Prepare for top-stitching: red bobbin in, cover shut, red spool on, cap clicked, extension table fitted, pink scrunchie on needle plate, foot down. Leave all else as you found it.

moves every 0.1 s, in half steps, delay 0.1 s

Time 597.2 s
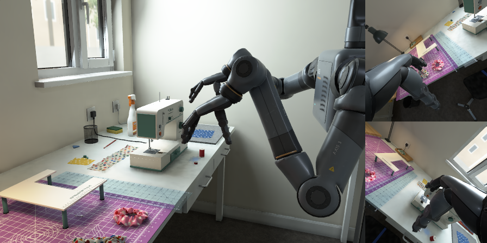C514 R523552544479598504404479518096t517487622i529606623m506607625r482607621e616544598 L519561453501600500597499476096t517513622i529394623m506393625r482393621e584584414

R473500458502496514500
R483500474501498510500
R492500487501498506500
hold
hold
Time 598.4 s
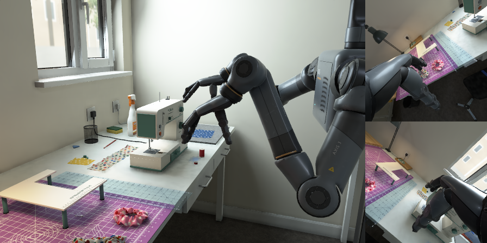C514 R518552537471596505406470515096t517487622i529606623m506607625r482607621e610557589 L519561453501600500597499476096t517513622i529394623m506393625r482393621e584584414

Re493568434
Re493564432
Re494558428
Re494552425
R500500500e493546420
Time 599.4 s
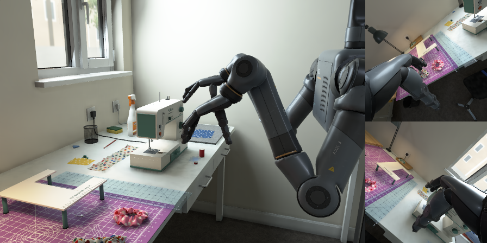C514 R518552537471596505406471515096t517487622i529606623m506607625r482607621e608581554 L519561453501600500597499476096t517513622i529394623m506393625r482393621e584584414

hold
hold
L500500500
L500500502500502500500
L494498511498508502500
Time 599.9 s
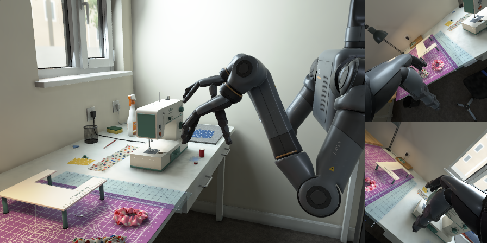C514 R518552537471596505406471515096t517487622i529606623m506607625r482607621e608581554 L519561453501600500597499476096t517513622i529394623m506393625r482393621e584584414

L489496523493518505500e480490485
L485494534491526507500e471484474
L482496542489532509500e464478469
L481498550485540510500e456470466
L481502554483546510500e451460461
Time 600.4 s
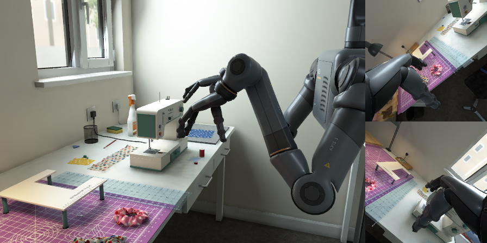C514 R518552537471596505406471515096t517487622i529606623m506607625r482607621e608581555 L515560461494600492589502455096t517513622i529394623m506393625r482393621e575579408

L480508556481550507500e447450457
L479516550479552505500e444440452
L478524541478552501500e444428448
L476530527476550499500e447416444
L471532508476546495500e453406443
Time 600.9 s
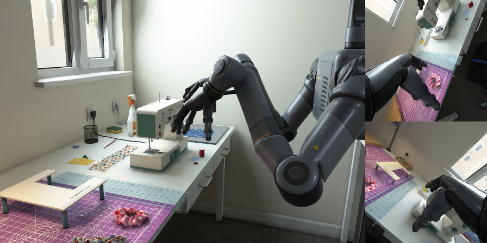C514 R518552537471596505406471515096t517487622i529606623m506607625r482607621e608581555 L509564473483596477560492420096t517513622i529394623m506393625r482393621e560561395

L465534487479538491500e461398442
L458530464481528489500e472390442
L450524439486516486500e483386445
L443516414490504485500e500382443
L438506391494492485500e513386447
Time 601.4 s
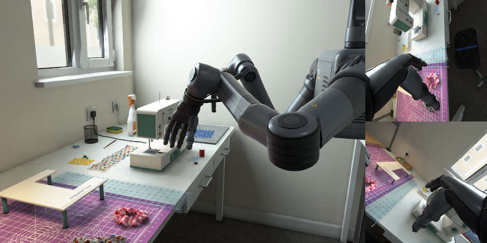C514 R518552537471596505406471515096t517487622i529606623m506607625r482607621e608581555 L498571464485592465536472411096t517513622i529394623m506393625r482393621e554532380

L435492372500478488500e525390453
Re500500500 L437478356503466490500e538396455
L443466343507458493500e550402458
L452458336512454498500e560418462
L462450335516450502500e563432466
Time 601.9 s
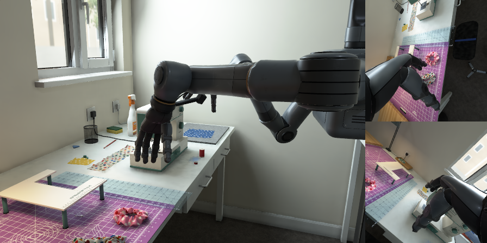C514 R518552537471596505406471515096t517487622i529606623m506607625r482607621e608581555 L482566426504594466556470423096t517513622i529394623m506393625r482393621e565505369

L473444339518450504500e567442471
L484442350519452509500e564452476
L492446364519456511500e563464480
L501450377519462511500e559474484
L506456394517466510500
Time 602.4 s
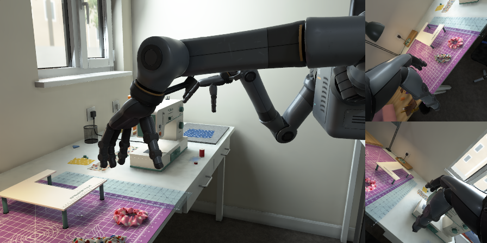C514 R518552537471596505406471515096t517487622i529606623m506607625r482607621e608581554 L478551386507599487586488451096t517513622i529394623m506393625r482393621e582493362

L508464412515472510500
L509474433511478510500
L508482457507486507500
L503490478504492503500
hold
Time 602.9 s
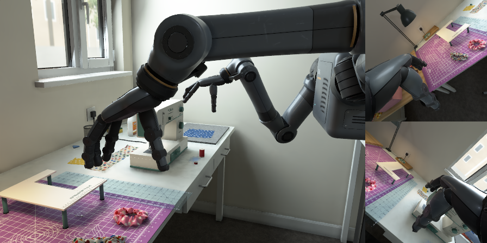C514 R518552537471596505406471515096t517487622i529606623m506607625r482607621e608581554 L480543368500600500595500469096t517513622i529394623m506393625r482393621e590491361

hold
hold
L502500500
L502500500
B500500497
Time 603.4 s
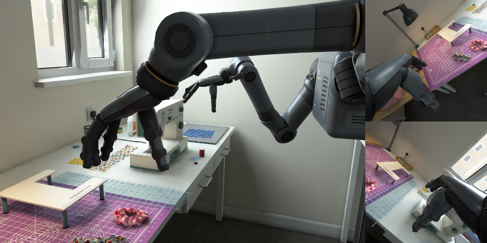C514 R518552537471596505406471515096t517487622i529606623m506607625r482607621e608581554 L480543368500600500595500469096t517513622i529394623m506393625r482393621e590491361

B501500491
B502500484
B502500478
L497500504 B503500473
R502500502 L499498504 B503500468
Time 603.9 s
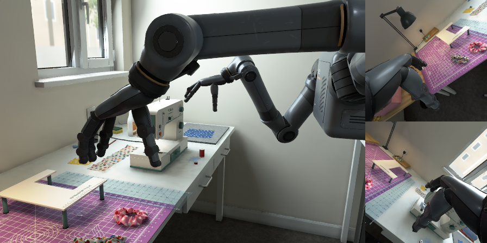C514 R521552543472596506406471520096t517487622i529606623m506607625r482607621e612581557 L474543376500600500594500465096t517513622i529394623m506393625r482393621e582491364

B504500464
R500500502500502500500 B504500459
R500500502 L500500502 B505500454
B506500449
R502500502 B506500445
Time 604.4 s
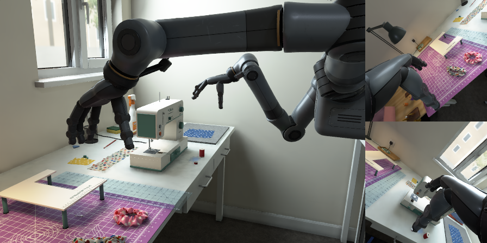C514 R531552562473596511411471534096t517487622i529606623m506607625r482607621e623581561 L458543403500600500587500451096t517513622i529394623m506393625r482393621e563491376

B506500440
B507500436
L502498502 B507500432
B507499429
B508499425
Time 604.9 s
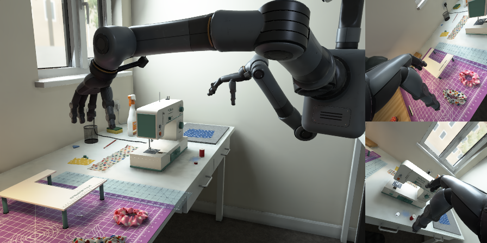C514 R550552587476596517421471554096t517487622i529606623m506607625r482607621e641581565 L444543449500600500573500432096t517513622i529394623m506393625r482393621e538491399

B509499423
R502500502 B509499420
B509499418
B509499416
B509499415
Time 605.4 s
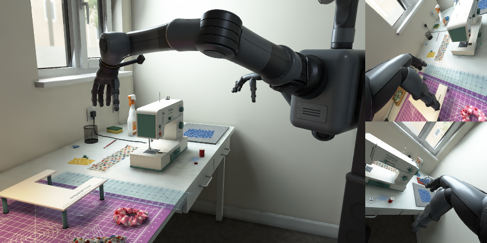C514 R583552611482596523440471575096t517487622i529606623m506607625r482607621e663581563 L440543511500600500550500414096t517513622i529394623m506393625r482393621e516491435

B509499414
B509499413
B509499412
B509499412
B509499413
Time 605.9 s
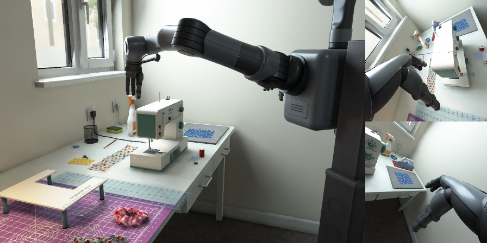C514 R625552624490596527468471590096t517487622i529606623m506607625r482607621e685581553 L458543575500600500520500402096t517513622i529394623m506393625r482393621e505491480

L502498500 B509499414
B509499415
B509499416
B509499418
B508499421
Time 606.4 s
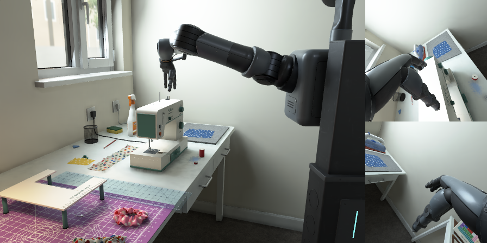C514 R668552624499596529498471596096t517487622i529606623m506607625r482607621e703581538 L494543630500600500488500401096t517513622i529394623m506393625r482393621e509491524

B508499424
B508499426
L498500498 B508499429
B507499432
B507499436
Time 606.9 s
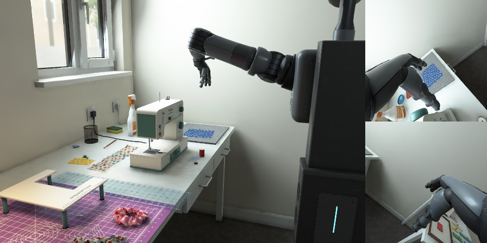C514 R705552613507596528524471593096t517487622i529606623m506607625r482607621e714581520 L539543667500600500461500408096t517513622i529394623m506393625r482393621e524491560

B506499440
B506499445
R498500500 B505499449
B505499453
L498500500 B504499458
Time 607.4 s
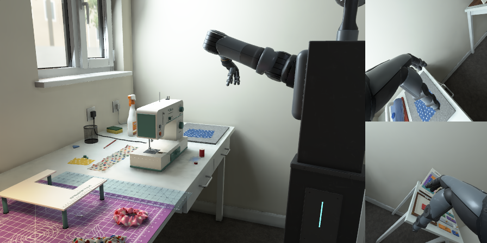C514 R729552597513596526543471585096t517487622i529606623m506607625r482607621e719581506 L579543685500600500442500418096t517513622i529394623m506393625r482393621e541491584

B504499463
B503499468
R498498500 L498498498 B502499474
B502499479
B502499484
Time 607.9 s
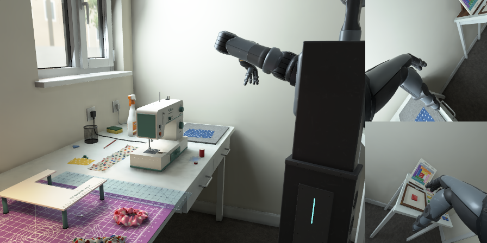C514 R742552586516596524554471579096t517487622i529606623m506607625r482607621e720581497 L604543692500600500433500426096t517513622i529394623m506393625r482393621e552491595

R498500502 L496500499 B501499490
B500499496
B502499501
B506499507
B512499516
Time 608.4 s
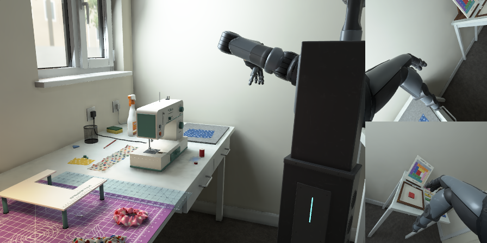C514 R744551584517596524556471578096t517487622i529606623m506607625r482607621e721581497 L608543693500600500431500428096t517513622i529394623m506393625r482393621e554491597

B518500526
R503502505500498500500 B524500536
L497502504 B529501544
B534501551
R498500502 B539502558
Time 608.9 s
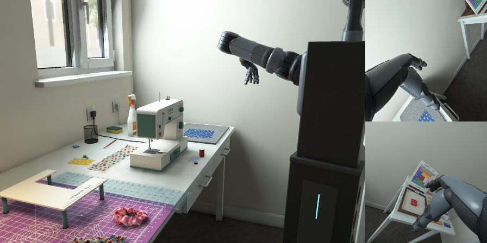C514 R744551603515596526548470583096t517487622i529606623m506607625r482607621e729581517 L598543700500600500437500422096t517513622i529394623m506393625r482393621e553491599

B543503563
R499502504 L500502502 B547504568
B552504571
B556505574
B559506577
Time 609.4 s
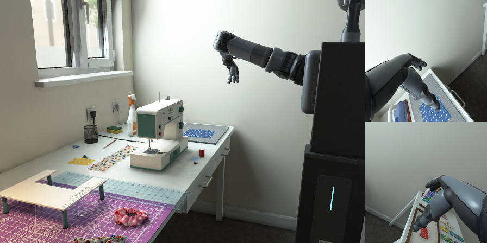C514 R732551645509596528528470591096t517487622i529606623m506607625r482607621e737581560 L569543707500600500456500410096t517513622i529394623m506393625r482393621e547491599

B562506580
R498500502 B564506580
B566507581
B568507583
L496502499 B569507583
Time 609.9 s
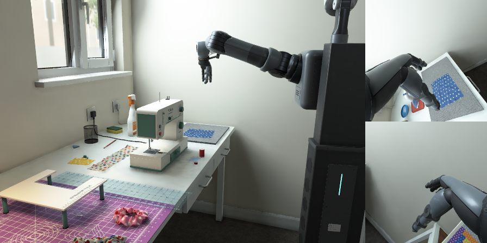C514 R703552697500596529499471596096t517487622i529606623m506607625r482607621e733581618 L529543707500600500485500401096t517513622i529394623m506393625r482393621e540491597

B569507582
B569507582
B569507581
B568507579
B567506578
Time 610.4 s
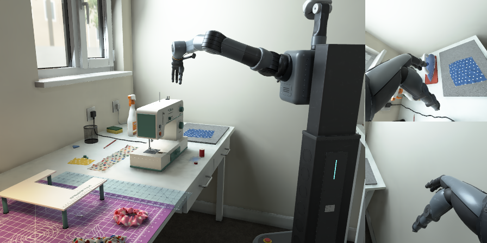C514 R655552741490596528469471590096t517487622i529606623m506607625r482607621e710581676 L488543695500600500518500402096t517513622i529394623m506393625r482393621e533491594

B566506576
B564506575
B561506572
L500500498 B558505566
B554504561
